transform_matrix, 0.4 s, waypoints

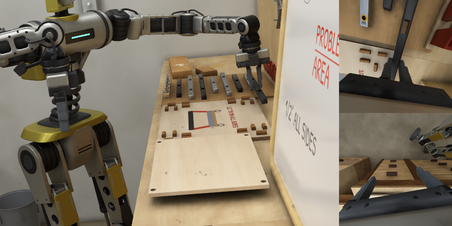R 359 -301 158, -1 0 -100, -77 64 1, 110. L 450 466 63, 6 5 -100, 79 60 8, 19. Base. Camera 1305 -1032 492, -62 73 -28, 78 62 -10
right matrix: -0.642 -0.767 -0.005 0.359 -0.767 0.642 0.002 -0.301 0.002 0.005 -1.000 0.158; gripper: 0.110
left matrix: -0.605 0.794 0.060 0.450 0.797 0.602 0.052 0.466 0.005 0.079 -0.997 0.063; gripper: 0.019
base: 0.000 0.000 0.000

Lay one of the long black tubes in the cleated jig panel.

right matrix: -0.642 -0.767 -0.005 0.359 -0.767 0.642 0.003 -0.301 0.001 0.005 -1.000 0.158
left matrix: -0.605 0.796 0.017 0.508 0.797 0.604 0.016 0.345 0.003 0.023 -1.000 0.063; gripper: 0.000
